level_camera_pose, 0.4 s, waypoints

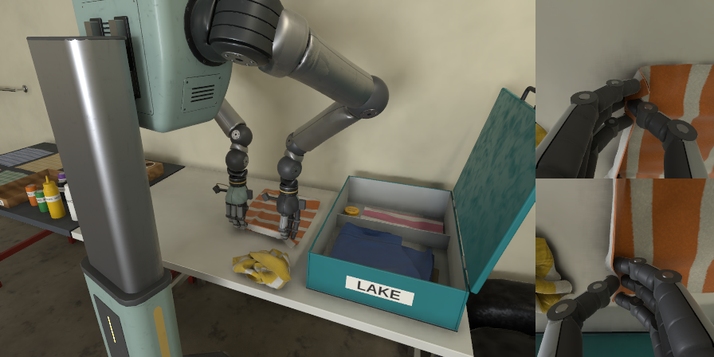R 59 613 927, -2 100 -5, 40 5 91, 0, tips 0 -15 144, 23 -3 145, 0 2 148, -23 -6 144. L -108 613 1001, -1 100 -4, 42 4 91, 0, tips 0 12 145, 23 7 144, 0 -6 149, -23 5 144. Base. Camera 648, 0 41 91, 100 1 0
R515653482498600495540505591000t500500500i500500500m500500500r500500500 L473653500499600496542504591000t500500500i500500500m500500500r500500500 B500500500

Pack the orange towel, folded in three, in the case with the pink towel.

Rt500503498i500506500m500499497r500508501 Lt500495497i500492502m500505496r500493501
